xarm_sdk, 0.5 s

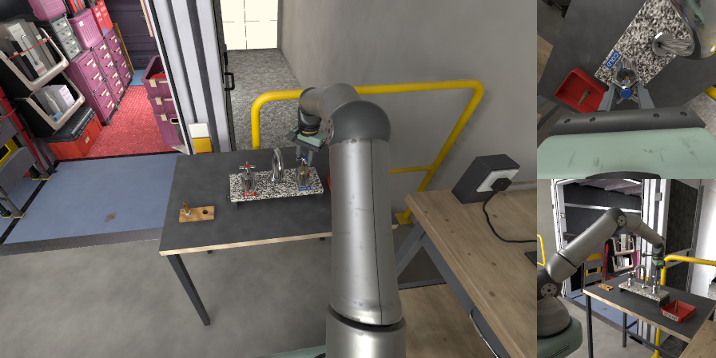R 679 -89 159, 0 0 -100, 72 70 0, 34. Base. Head -8 44. Camera 13 138 736, 71 -10 -70, -15 -99 0
arm.set_servo_cartesian([679.4, -89.1, 159.1, -180.0, 0.3, 134.3])
arm.set_gripper_position(260)
base.move(0.0, 0.0, 0.0)
head.move(-8.4, 44.1)

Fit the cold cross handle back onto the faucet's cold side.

arm.set_servo_cartesian([679.4, -89.4, 140.4, -180.1, 0.3, 134.3])
arm.set_gripper_position(186)
base.move(0.0, 0.1, 0.0)
